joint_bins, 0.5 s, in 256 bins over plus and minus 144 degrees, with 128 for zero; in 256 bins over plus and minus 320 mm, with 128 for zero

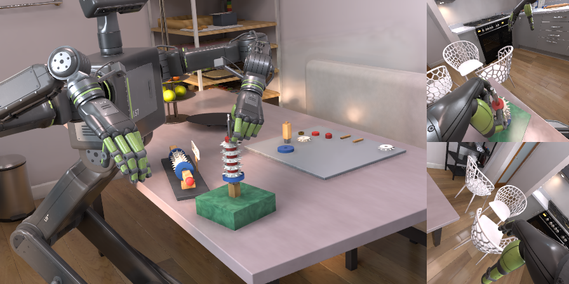R joints 93 111 -64 130 -95 84 -141, 299 -462 267, 0 0 -100, 94 -35 -1, 96, tips 15 -12 123, 21 106 124, 4 106 125, -13 107 122, -28 104 102. L joints 97 25 -94 101 113 -47 13, 381 -82 196, -39 -18 -90, -43 90 1, 12, tips 17 -27 107, 18 -65 108, 7 -44 68, -10 -41 60, -22 -40 55. Torso joints 333. Base. Camera 816 -1284 604, -35 89 -30, 93 35 -8

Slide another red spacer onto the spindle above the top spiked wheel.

128 128 128 128 128 128 128 255 128 128 128 128 128 128 128 128 128 128 128 128 128 128 128 128 128 128 128 128 128 128 63 128 131 128 127 124 128 128 128 130 128 128 129 128 128 129 128 128 128 128
